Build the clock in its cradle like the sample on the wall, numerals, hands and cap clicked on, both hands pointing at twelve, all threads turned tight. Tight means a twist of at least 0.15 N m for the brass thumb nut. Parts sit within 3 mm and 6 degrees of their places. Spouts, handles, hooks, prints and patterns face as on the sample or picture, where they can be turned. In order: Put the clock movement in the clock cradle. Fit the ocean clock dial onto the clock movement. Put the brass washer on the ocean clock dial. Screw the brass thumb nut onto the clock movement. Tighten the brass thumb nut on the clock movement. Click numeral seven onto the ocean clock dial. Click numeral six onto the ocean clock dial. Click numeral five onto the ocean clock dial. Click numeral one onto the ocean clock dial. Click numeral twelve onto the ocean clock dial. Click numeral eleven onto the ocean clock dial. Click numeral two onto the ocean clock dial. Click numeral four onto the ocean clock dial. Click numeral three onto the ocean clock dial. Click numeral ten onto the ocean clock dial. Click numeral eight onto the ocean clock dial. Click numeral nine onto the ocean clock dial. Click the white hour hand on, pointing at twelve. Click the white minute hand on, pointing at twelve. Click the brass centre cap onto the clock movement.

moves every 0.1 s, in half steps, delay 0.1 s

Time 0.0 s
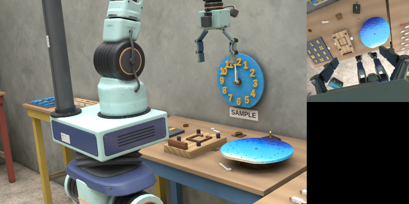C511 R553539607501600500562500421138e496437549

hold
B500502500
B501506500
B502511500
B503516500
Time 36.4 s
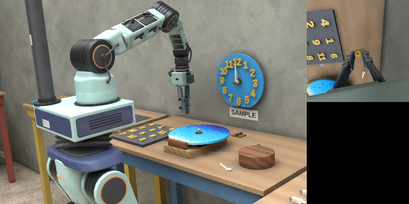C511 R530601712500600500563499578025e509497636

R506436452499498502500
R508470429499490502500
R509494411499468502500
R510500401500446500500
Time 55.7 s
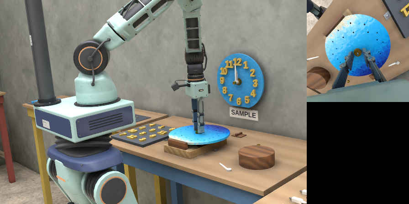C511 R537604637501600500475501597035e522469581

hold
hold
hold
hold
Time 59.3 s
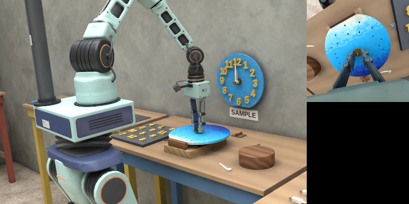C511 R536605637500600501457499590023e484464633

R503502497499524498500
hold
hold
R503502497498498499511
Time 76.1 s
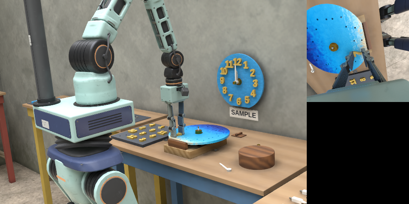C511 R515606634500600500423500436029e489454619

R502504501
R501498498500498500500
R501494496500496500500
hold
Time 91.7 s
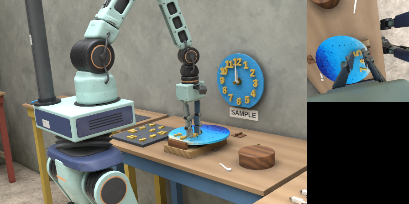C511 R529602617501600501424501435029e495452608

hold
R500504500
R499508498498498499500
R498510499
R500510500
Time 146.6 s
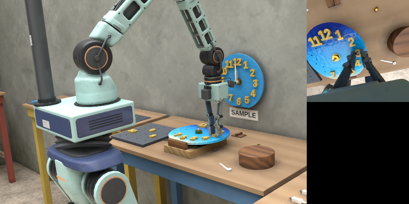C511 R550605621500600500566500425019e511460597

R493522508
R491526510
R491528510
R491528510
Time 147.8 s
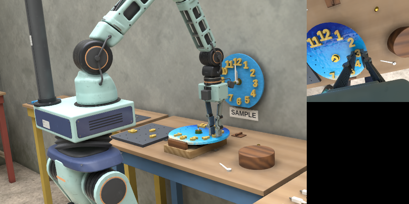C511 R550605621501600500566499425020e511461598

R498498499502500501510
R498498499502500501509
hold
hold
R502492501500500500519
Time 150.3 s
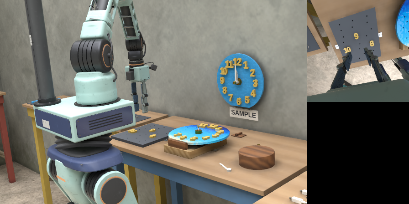C511 R477592689500600500565500424048e467456633

R463572533
R483570514
R497550503
R502524501
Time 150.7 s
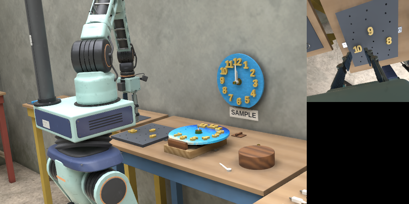C511 R468606697500600499565499424048e463468644

R502510499
R501504498500500500500
hold
hold
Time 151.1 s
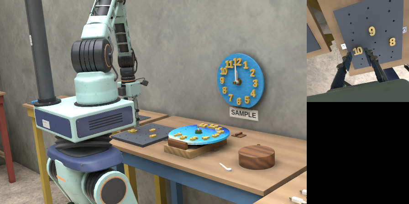C511 R468610697500600500565500424048e463470645

R499514502
R499528502
R500530500
R501524498
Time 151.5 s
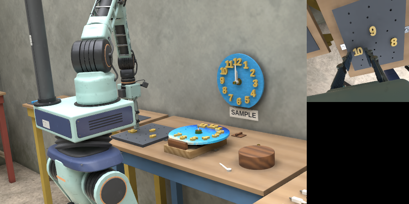C511 R468612697500600500565500424048e463472647

R501512498
R500504500
hold
R500500500500500500460
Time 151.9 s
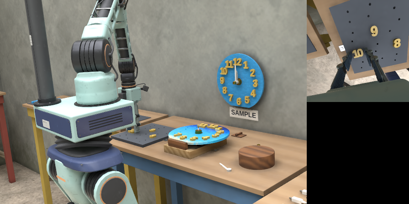C511 R468616697500600500565500424048e463474648

R500500500500500500460
R500500500500500500460
R500500500500500500464
hold
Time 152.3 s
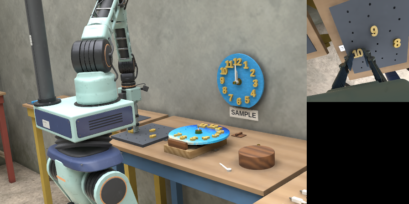C511 R468616697500600500565500424036e463474648

hold
hold
hold
R500484500
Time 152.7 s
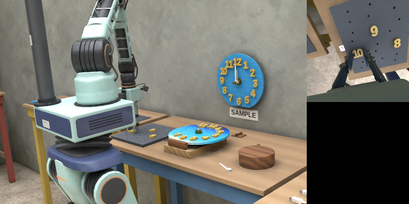C511 R468616697500600500565500424035e463474648

R502464501
R507436496e509456467
R520416489
R547420474
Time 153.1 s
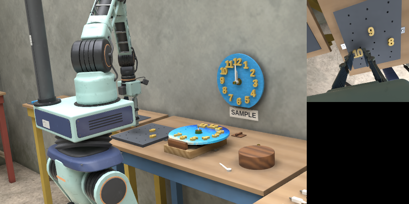C511 R469606697500600500565500424035e464469644

R573446457
R593474446
R600494442
R605502439
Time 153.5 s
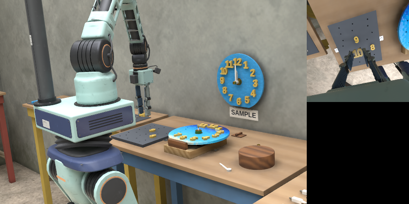C511 R486596687500600500565500424035e471459633

R603504438
R603504440
R605504441
R603502440
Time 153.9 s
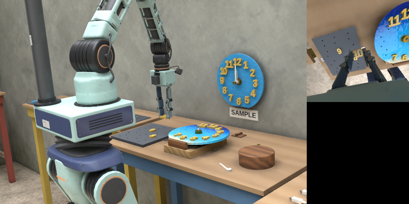C511 R509596673500600500565500424035e484457626

R598504441501502498500
R585508450
R570516458
R540520476
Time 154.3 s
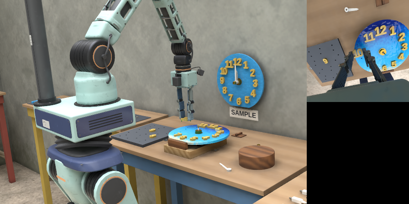C511 R529598661500600500565500424035e495459618

R515522492
R502516501
R500508500
hold
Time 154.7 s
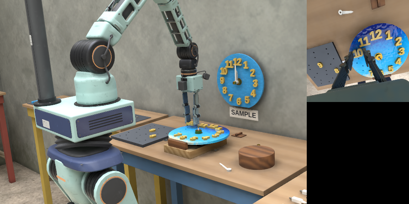C511 R532602659501600500565500424035e499462618

hold
hold
R499504502
R501508502
R502510501
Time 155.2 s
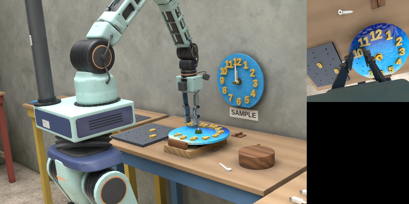C511 R532602659501600500565500424035e499462619

R500508500
R501510498
R501514496
R504518495
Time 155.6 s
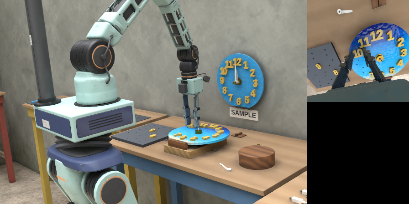C511 R533605658501600500565500424035e500463619

R504522495
R506526493
R506530493
hold
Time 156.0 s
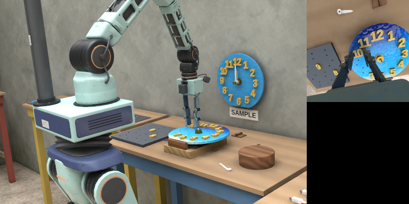C511 R533605658501600501565500424035e501464619

hold
R504516495
R503506497
R501500498498500499500
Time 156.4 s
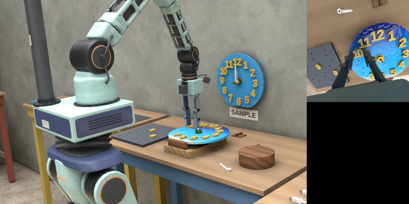C511 R533605659500600501565501424035e501464619

R500496500
R500494500
hold
hold
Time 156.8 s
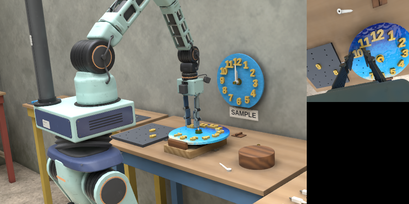C511 R533605658500600501565501424035e501464619

hold
R500498500498500499510
hold
hold
hold
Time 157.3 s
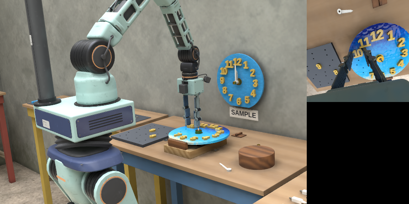C511 R533605658500600501565501424044e501464619

R498492499
R498476501
R479470507500500500486
R450478515
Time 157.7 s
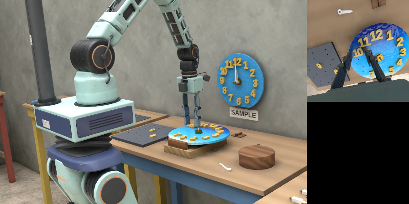C511 R532602659500600500565500424045e499462618

R418490524
R395496532
R382498534
R375500537
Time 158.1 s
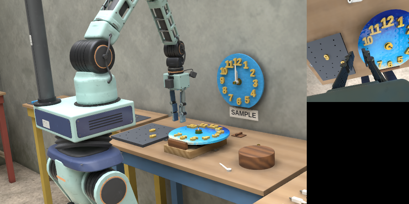C511 R516599664500600500565500424031e490457621

R391514531
R418540524
R452550513499498502500
R482542505
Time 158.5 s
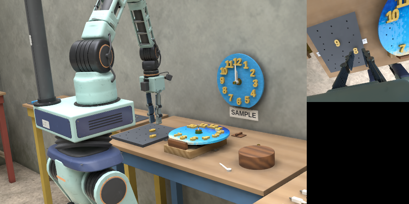C511 R493603671501600500565500424031e477458630

R498526501
R500512500
R500504500
hold
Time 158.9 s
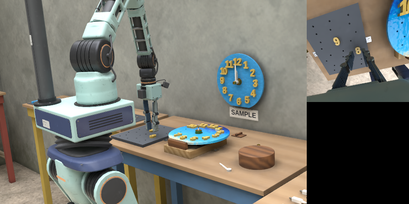C511 R490609672500600500565500424031e478462634

hold
hold
R500516500
R500530500
R500530500
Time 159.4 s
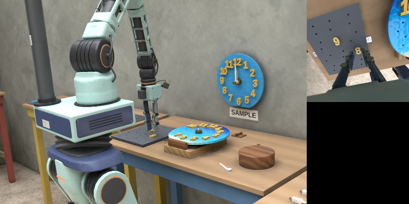C511 R490611672500600500565500424031e478463635

R501524498
R501514498
R500506500
hold
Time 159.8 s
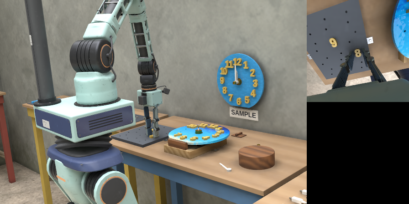C511 R491616671500600500565500424031e479466638

R500500500500500500469
hold
hold
hold
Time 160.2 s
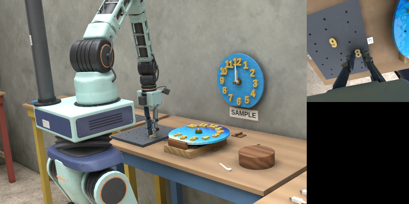C511 R491616671500600500565500424021e479467638

hold
hold
hold
hold
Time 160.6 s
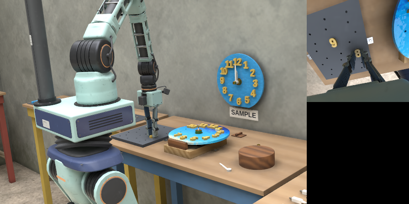C511 R491616671500600500565500424020e479467638

R500482500
R502462501
R506434493
R518412482
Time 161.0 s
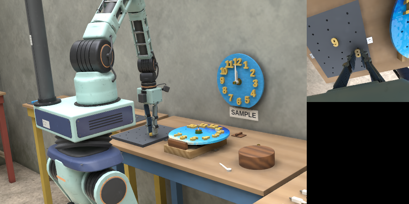C511 R491612671500600500565500424019e479464635

R541422458
R563452435
R580478419
R580498417500502500500
